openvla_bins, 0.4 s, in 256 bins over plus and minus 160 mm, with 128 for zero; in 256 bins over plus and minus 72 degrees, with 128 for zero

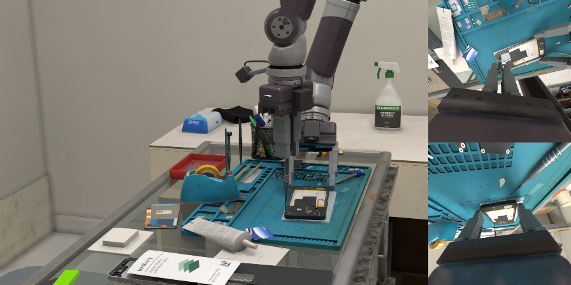R 193 79 1428, -9 93 -36, 98 2 -19, 74. L 131 13 1285, 4 97 26, 72 -21 66, 14. Base. Camera 486, -3 -96 -26

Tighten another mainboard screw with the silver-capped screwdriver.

128 128 128 128 128 128 184 127 128 129 130 190 145 0 128 128 128
